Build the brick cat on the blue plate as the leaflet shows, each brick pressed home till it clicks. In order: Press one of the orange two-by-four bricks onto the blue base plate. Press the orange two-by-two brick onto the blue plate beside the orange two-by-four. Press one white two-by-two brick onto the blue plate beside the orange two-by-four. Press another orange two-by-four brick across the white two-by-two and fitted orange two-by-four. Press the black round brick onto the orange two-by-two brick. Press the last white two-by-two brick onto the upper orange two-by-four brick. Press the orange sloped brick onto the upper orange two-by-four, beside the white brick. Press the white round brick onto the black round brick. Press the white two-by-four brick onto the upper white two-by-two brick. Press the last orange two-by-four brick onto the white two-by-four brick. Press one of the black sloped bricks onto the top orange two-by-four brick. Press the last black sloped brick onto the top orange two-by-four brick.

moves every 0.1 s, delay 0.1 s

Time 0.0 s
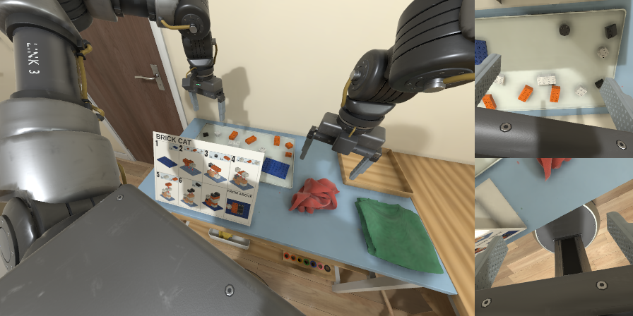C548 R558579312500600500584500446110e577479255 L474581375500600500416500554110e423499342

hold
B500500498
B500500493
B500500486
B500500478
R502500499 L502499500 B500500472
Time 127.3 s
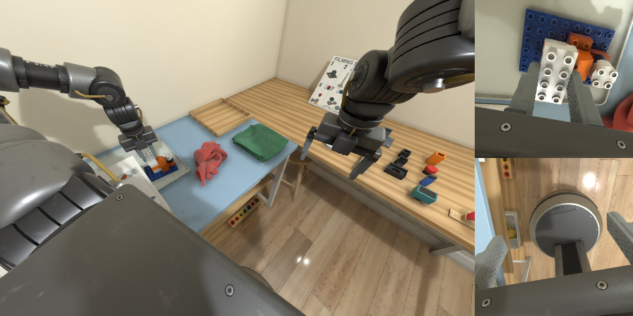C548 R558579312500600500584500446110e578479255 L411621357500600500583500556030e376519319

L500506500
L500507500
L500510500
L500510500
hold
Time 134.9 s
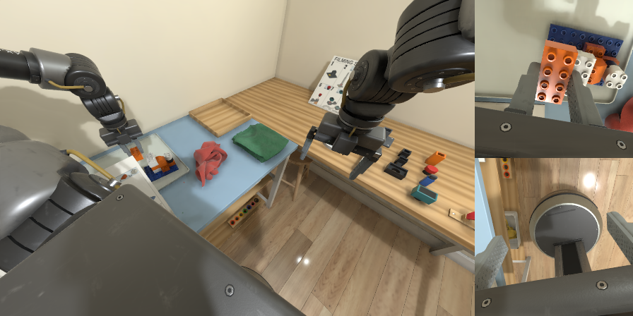C548 R557579312500600500584500446110e577479255 L406613356499600500583501555030e375513313

L520505503
L509504501
hold
hold
L500502500
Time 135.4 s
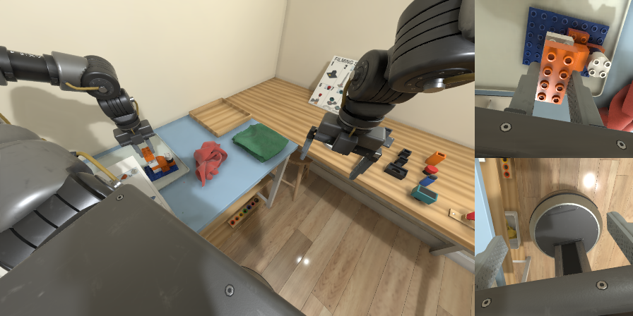C548 R558579312500600500584500446110e578479255 L411614357500600500583500556030e375515316

L500505501
L500506501
L500505500
L500504499
L500505499
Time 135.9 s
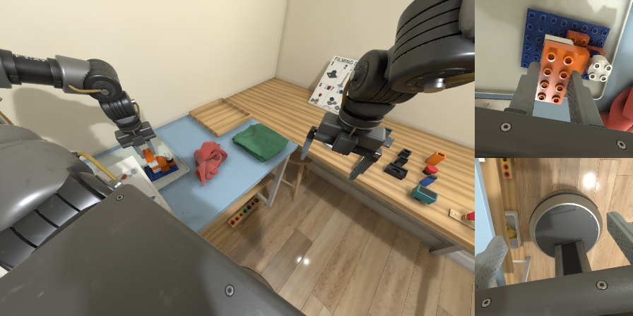C548 R558579312500600500584500446110e578479255 L411617357500600500583500556030e375517317

L500507500
L500509500
L500512500
L500514500
hold
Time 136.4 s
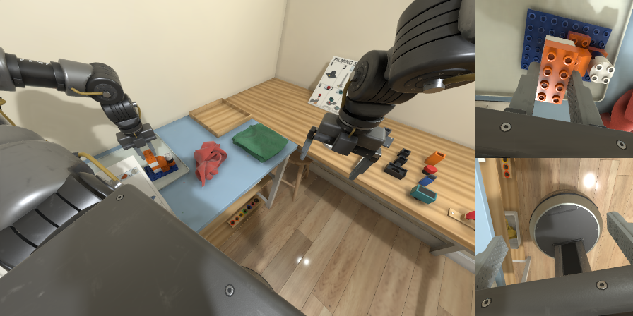C548 R557579313500600500584500446110e577479256 L411618358500600501583500556030e375519318

L500511500
L500506500
L500501500
L500500500
L500500500500500500500
hold
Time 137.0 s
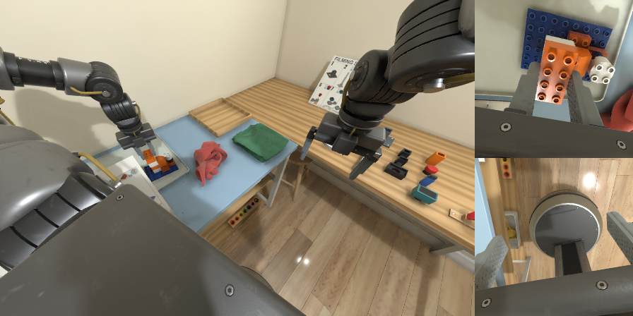C548 R558579312500600500584500446110e578479255 L411618357500600500583500556030e375518317

hold
L500500500500500500516
hold
hold
hold
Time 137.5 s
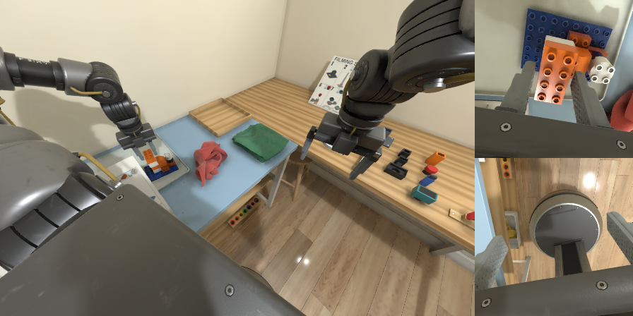C548 R558579312500600500584500446110e578479255 L411618357500600500583500556046e375518317

hold
hold
L500491500
L498482499
L491480497500502500500
L481483495500505500500
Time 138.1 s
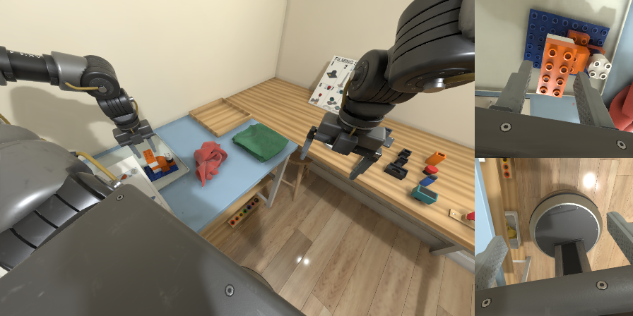C548 R557579312500600500584500446110e577479255 L409612356500600500583500555046e375514314

L468486493500508500500
L457490489500510500500
L450495484500513500500
L446498480500515500500
L447501477500515500500
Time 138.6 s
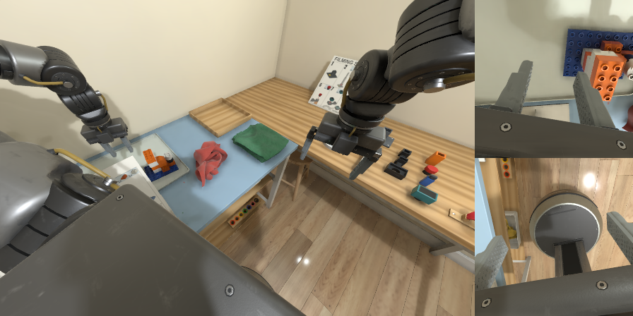C548 R558579312500600500584500446110e578479255 L386608350500600500593500537046e371506298

L451503474500515500500
L454506472500515501500
L457509469500515501500
L460511466500515501500
L463512463500515500500
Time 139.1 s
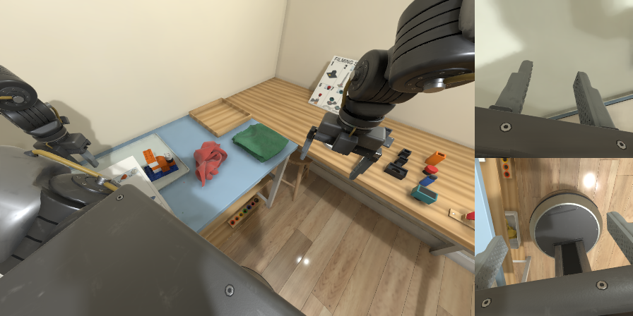C548 R558579312500600500584500446110e578479255 L362612334500600500600500510046e369503284

L466513460500515500500
L469515458500515501500
L473515455500515501500
L476515453500515500500
L479514450500515500500
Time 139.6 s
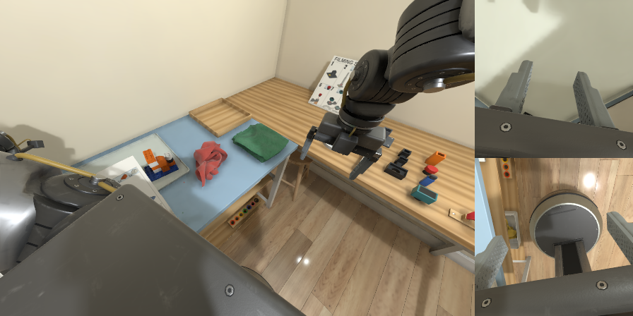C548 R558579312500600500584500446110e578479255 L346620311500600500598500482046e367504272

L482514448500515500500
L485513444500515500500
L488512443500514501500e500504468
L492510448500513501500e501503472
L496509456500511500500e502499487
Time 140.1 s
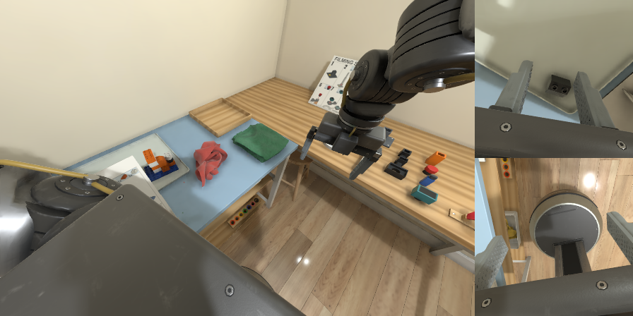C548 R558579312500600500584500446110e578479255 L339627282500600501590500456046e367505257

L498507468499507500500e501499496
L499505481499504500500e500500497
L499502491500502500500
hold
hold
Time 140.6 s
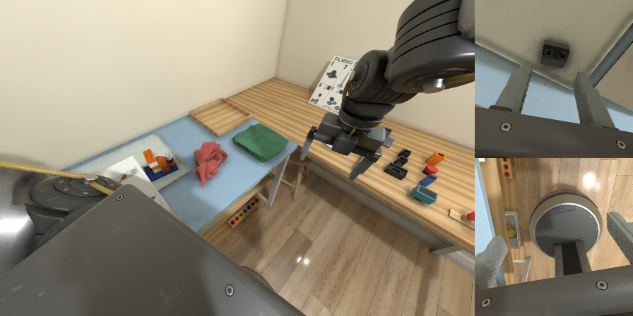C548 R558580312500600500584500446110e578479255 L338629272500600500586500449046e367505255

hold
L501505501
L500511500
L499515500
L500517500
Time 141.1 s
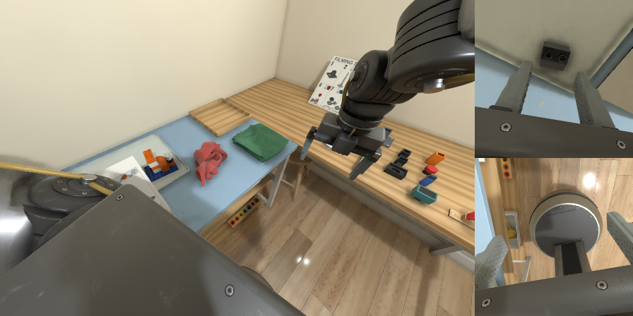C548 R558580312500600500584500446110e578479255 L338633272500600500586500450046e365508255

L500516501
L500513501
L500507500
hold
hold
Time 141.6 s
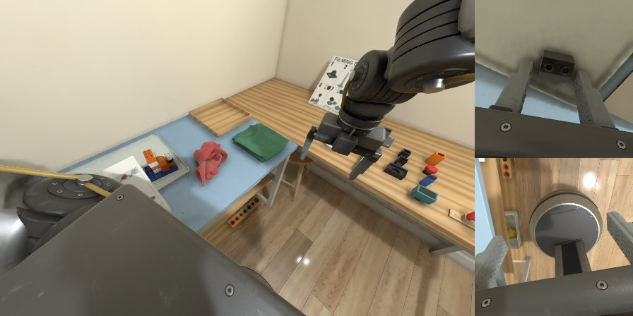C548 R558579312500600500584500446110e578479255 L338639273500600500586500450046e363513256

L501499500500501500460
L500499500500501500460
L500500500500500500460
L500500500500500500460
L500500500500500500469
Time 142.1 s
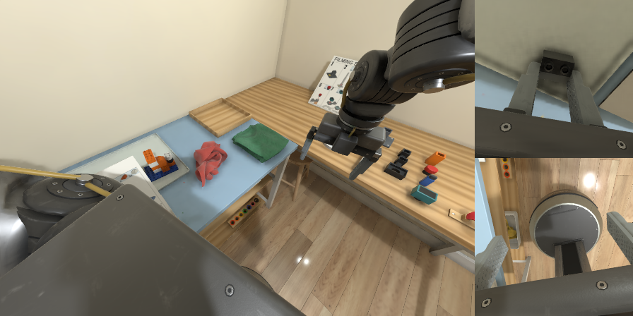C548 R558580312500600500584500446110e578479255 L338639273500600500586500449030e363513256

hold
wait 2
L504491504500498500500
L509482509500496500500
L516477519500493500500
L524476528500490500500
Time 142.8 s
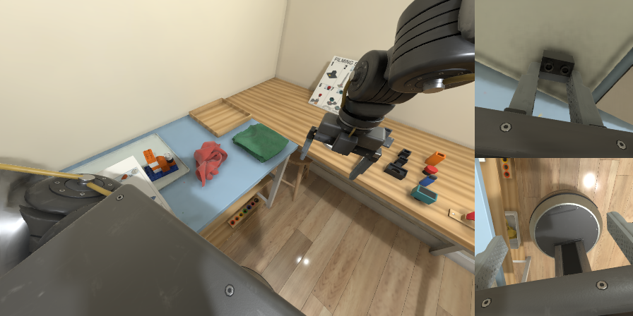C548 R558579312500600500584500446110e578479255 L340634276500600500588500453030e366507258

L531477537500486500500e513475526
L535478542500484500500e514476531
L538479545500483499500
L539479546500483499500
L538481546500483500500
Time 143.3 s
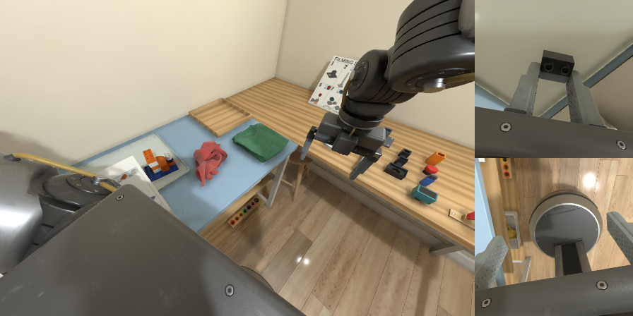C548 R558579312500600500584500446110e577479255 L358621297500600500598500478030e373495271

L538482546501483500500e510490524
L538483546501483499500e507495521
L538484546500483499500e507497524
L538486546500482500500e509498531
L538488546500482500500e511498534
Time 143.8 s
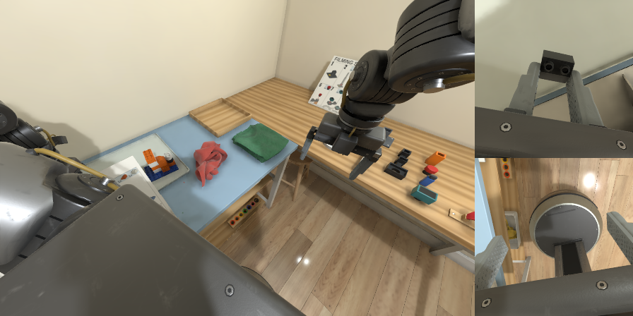C548 R558579312500600500584500446110e578479255 L378612321500600500600500510030e378491286

L538490546501483500500
L539492546501483500500
L538494545500483499500
L538496545500483499500
L534499540501485500500
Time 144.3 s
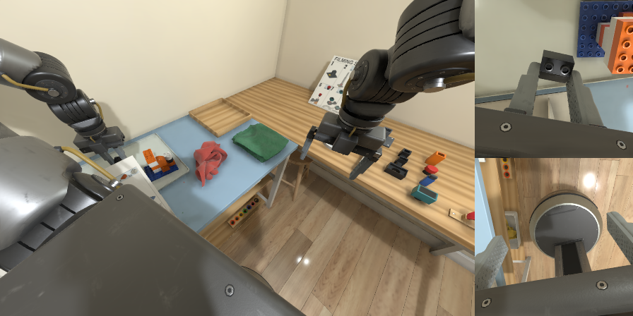C548 R558579312500600500584500446110e577479255 L399608346500600499591500541030e384494306

L527501533501488500500
L519503523501491499500
L512505514500494499500
hold
L501501501
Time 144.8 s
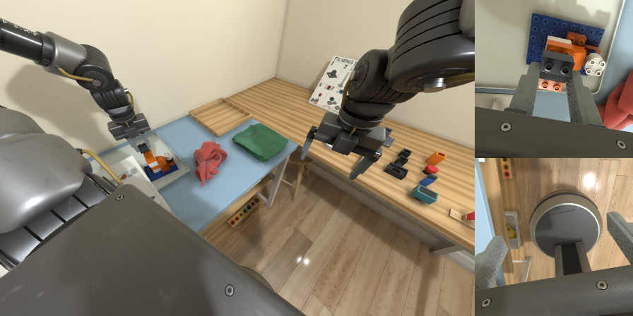C548 R558579312500600500584500446110e577479255 L410609359500600499583500556030e388498317

hold
hold
hold
L500502500
L500505500
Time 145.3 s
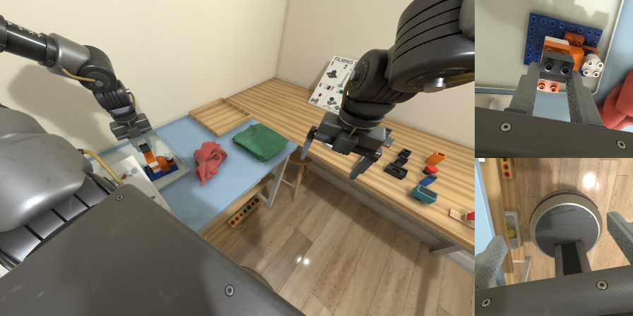C548 R558579312500600500584500446110e577479255 L410609359500600500583500556030e388498317

L500505500
L500505500e502500503
L500505500e502500503
L500505499e500502503
L501506500e498504502
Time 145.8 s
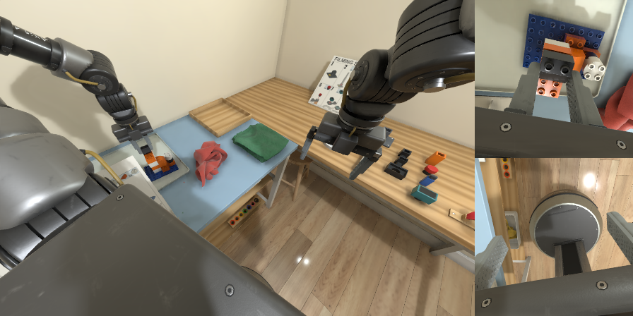C548 R558579312500600500584500446110e577479255 L410612359500600500583500556030e388499319

L501508500e498506503
L501510500500500500500
L500509500
L500509499
L500508499
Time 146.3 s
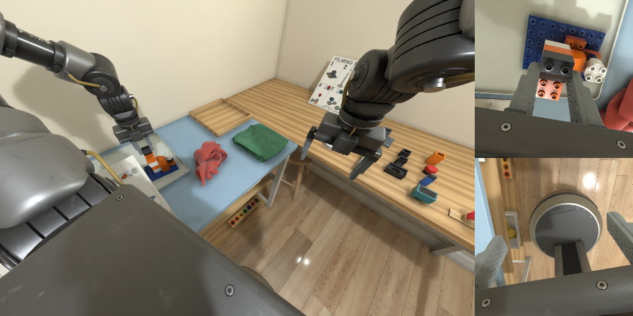C548 R557579313500600500584500446110e577479256 L410613360500600500583500556030e388500320

L500504500
L500501500
L501500499
hold
hold
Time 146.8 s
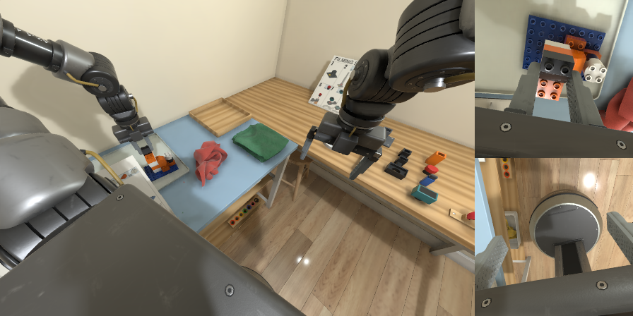C548 R558579312500600500584500446110e578479255 L410613359500600500583500556030e388500319

L500500500
L500500500500500500516
hold
hold
hold
hold
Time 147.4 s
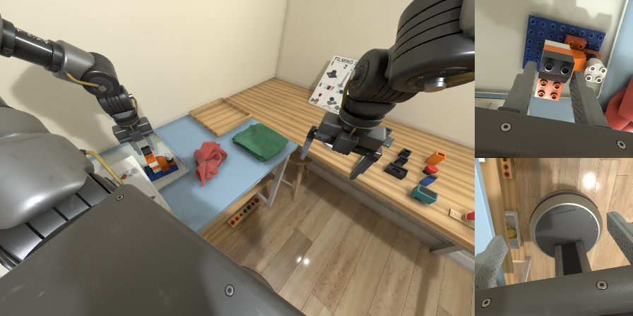C548 R558579312500600500584500446110e578479255 L410613359500600500583500556046e388500319

hold
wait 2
L500491500
L498482499
L491480495500498500500
L482483490500496500500
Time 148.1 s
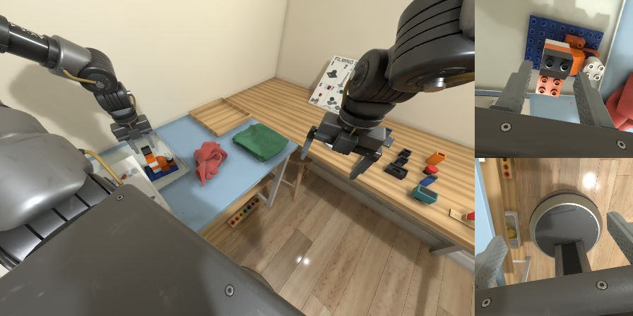C548 R558579312500600500584500446110e577479255 L409608359500600500583500556046e388496314

L470488485500494499500
L460494482500492500500
L452499478500491500500
L449502476499490500500
L448506474499489500500e488500476
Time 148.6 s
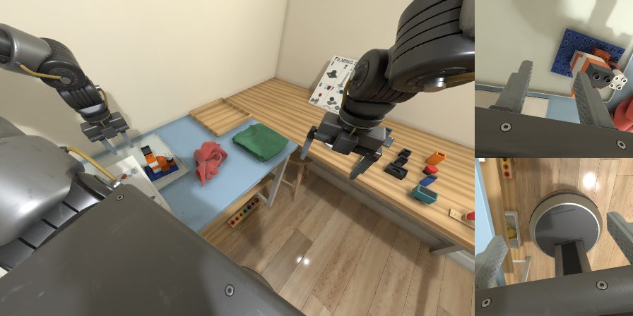C548 R558579312500600500584500446110e578479255 L389604349500600500574499567046e380494299

L448509475500489501500
L447512475500489501500
L447515475500489500500
L448517475500490500500
L447517475500490501500
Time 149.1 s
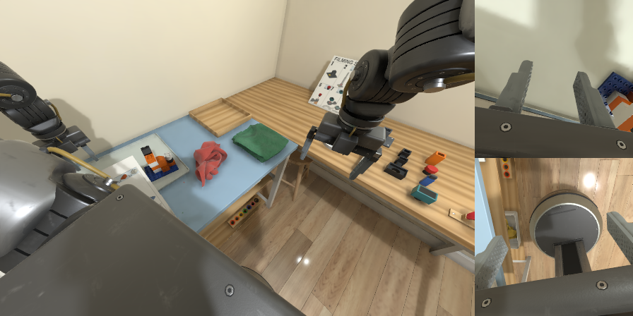C548 R558579312500600500584500446110e578479255 L361611336501600500559499581046e373499289

L448518475500489501500
L448519475500489501500
L447519475500489501500
L448518476500489501500
L448517475500489501500
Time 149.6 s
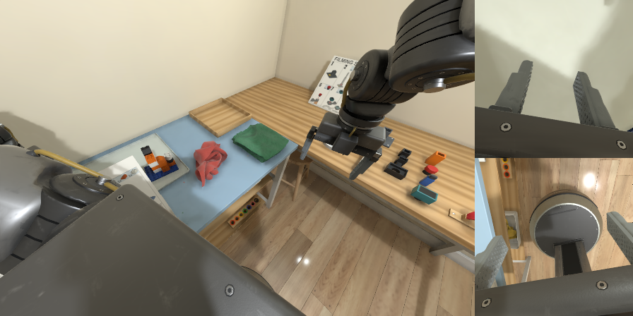C548 R558579312500600500584500446110e578479255 L333621323500600500541500591046e365510286

L449515476500490500500
L455513479500491500500
L462511482500492501500
L474508488500495501500
L485505493500497501500
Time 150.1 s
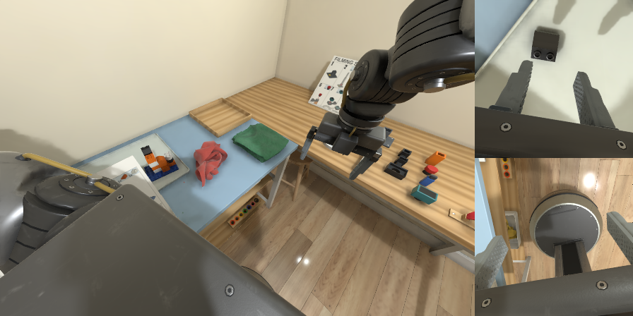C548 R558579312500600500584500446110e578479255 L309628311501600500526500597046e360523285

L493502497
hold
hold
hold
L501505500
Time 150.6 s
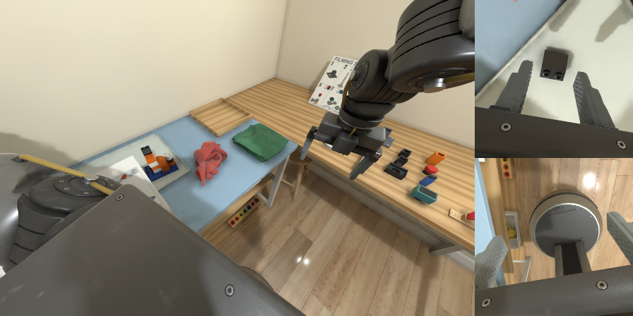C548 R558579312500600500584500446110e578479255 L306629310500600500524500597046e359525285

L501511500
L502515501
L501516501
L502515501
L502513501
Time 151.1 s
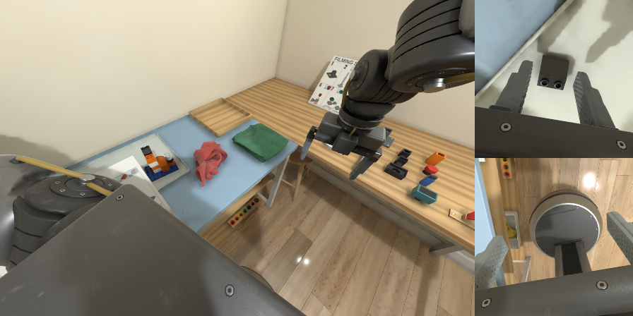C548 R558579312500600500584500446110e578479255 L307637311500600500524500597046e358530286

L501507500
L500502500
hold
L500500500500500500460
L500500500500500500460
L501500500500500500460
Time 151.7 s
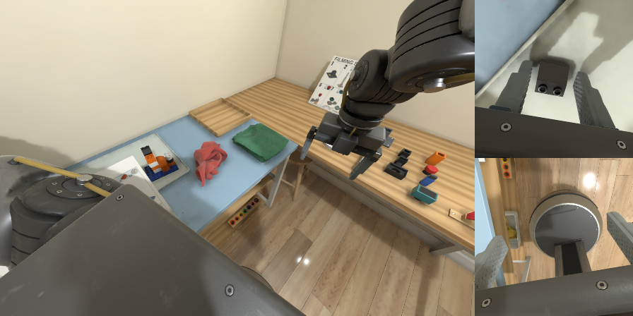C548 R558579312500600500584500446110e578479255 L307639311500600500524500597042e358532287

L501499500500500500460
L500499500500500500469
hold
hold
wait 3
L506491502500501500500
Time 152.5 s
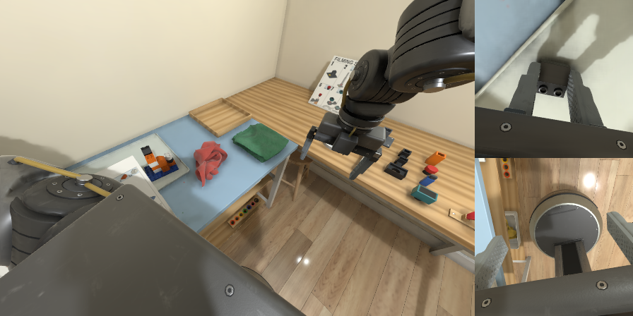C548 R558579312500600500584500446110e578479255 L307639311500600500524500597030e358531287

L513482505500502500500
L523476509500504500500
L534475513500507500500
L545475518500509500500
L553476521500510499500
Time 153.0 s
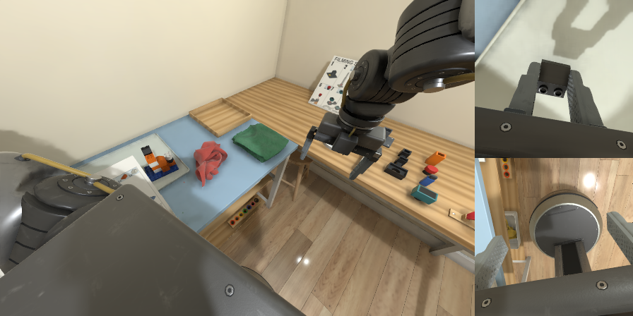C548 R558579312500600500584500446110e577479255 L319628316499600500532500595030e363516286

L556476523500511499500
L556477523500511499500
L556478523500511499500
L556479523500511499500
L556480523500511499500
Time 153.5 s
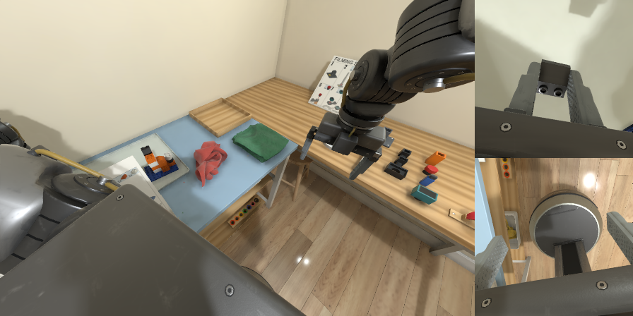C548 R558579312500600500584500446110e577479255 L348616328499600500550500586030e371500287

L557482524500511499500
L557483524500512499500
L556486523500511499500
L556488523500511500500
L556490523500511500500
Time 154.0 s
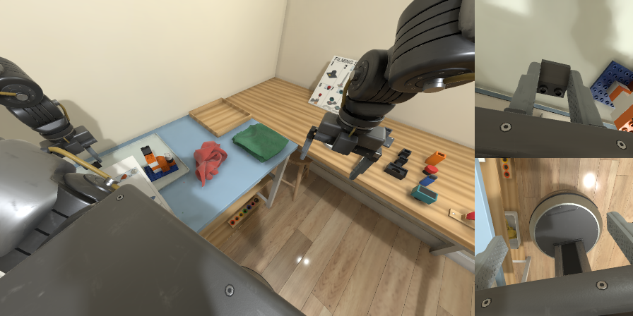C548 R558579312500600500584500446110e577479255 L378607340500600500567500574030e379493295

L556492523500511499500
L554495522500511499500
L549498520500510499500
L540501517500508499500
L528504512500505499500
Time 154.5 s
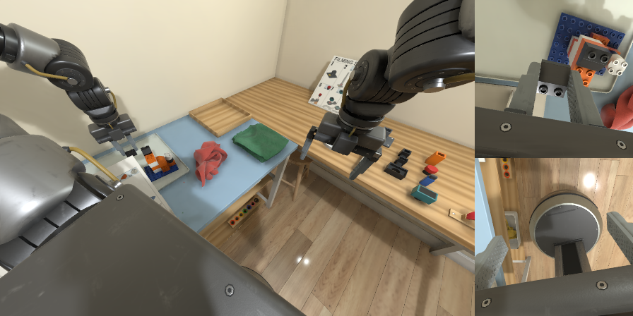C548 R557579312500600500584500446110e577479255 L406604352500600500580500560030e387493310

L516505507500503500500
L508504503
hold
hold
hold
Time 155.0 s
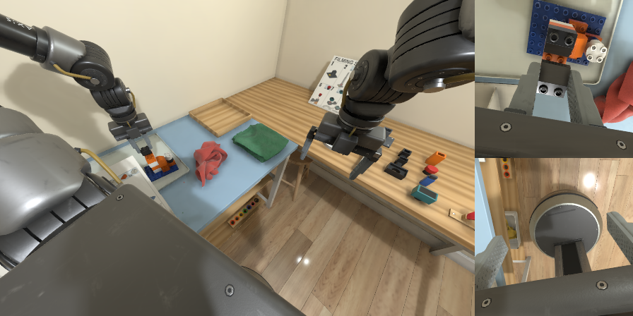C548 R558579312500600500584500446110e577479255 L413606355500600500583500556030e389495314

L501502499
L501504499
L501507499
L500509500
L500509500
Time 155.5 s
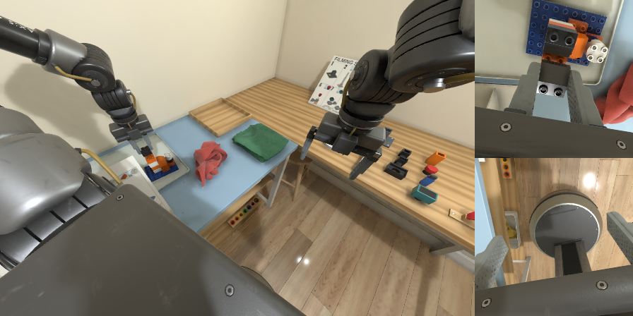C548 R558579312500600500584500446110e577479255 L413608354500600500583500556030e388497315

L499508501
L500506501
L500504500
L500503500
L500504500
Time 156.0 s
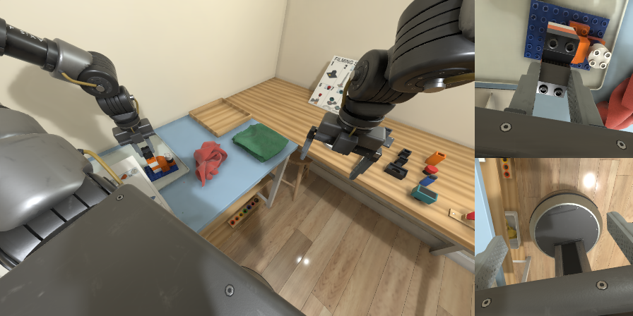C548 R558579312500600500584500446110e577479255 L413612355500600500583500556030e387499317

L500506500
L500507500
L500509500
L500510501
hold
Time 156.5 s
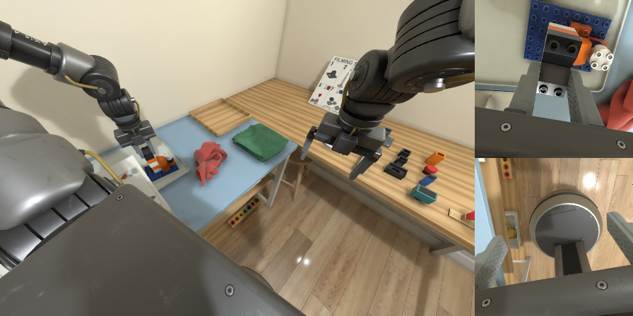C548 R557579312500600500584500446110e577479256 L413614355500600500583501556030e387501319

L500507501
L500503501
L499500501
L500499501
hold
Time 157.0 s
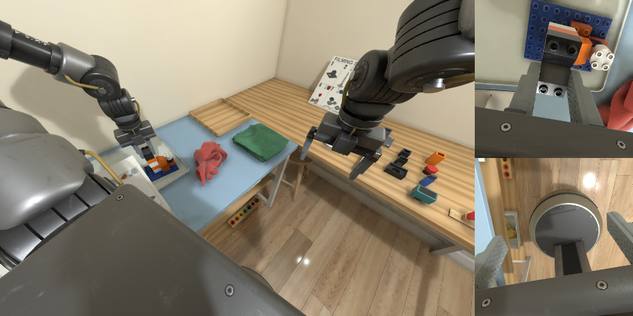C548 R558579312500600500584500446110e577479255 L413613355500600499583501556030e387500318

hold
hold
hold
L500499500500500500516
hold
hold
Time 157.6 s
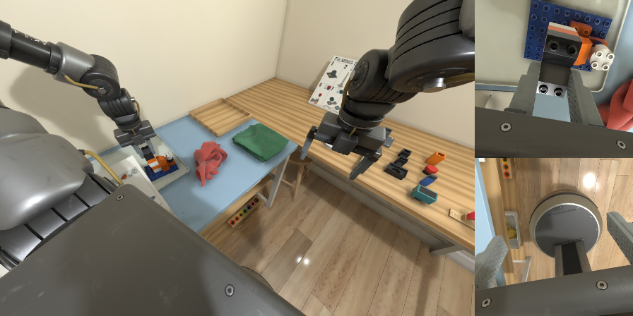C548 R558579312500600500584500446110e578479255 L413613355500600500583500556039e387500318

hold
hold
hold
L500494500
L500487499
L500478499
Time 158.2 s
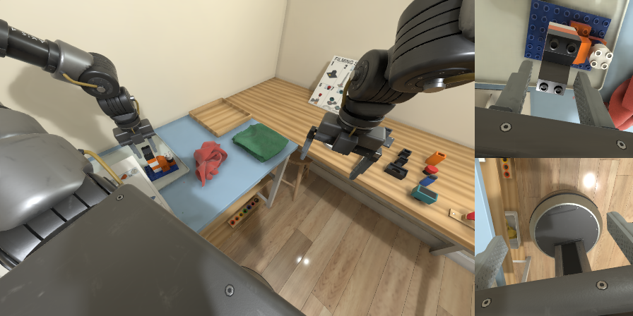C548 R558579312500600500584500446110e578479255 L413611355500600500583500556046e387498316

L500470499
L500468500
L501470500
L501478500
L500487500
